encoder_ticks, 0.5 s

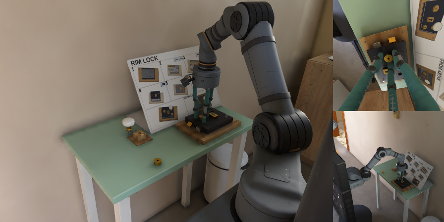R joints 61 -41 32 91 -18 67 23, 508 -277 63, 1 0 -100, 88 48 0, 34. Torso joints 632. Base. Camera -94 402 558, 68 -56 -47, -63 -78 1
2747,1583,2410,3083,1842,2809,2306,34,632,0,0,2048

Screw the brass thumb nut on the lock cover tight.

2758,1569,2414,3074,1841,2815,1919,14,632,0,0,2048
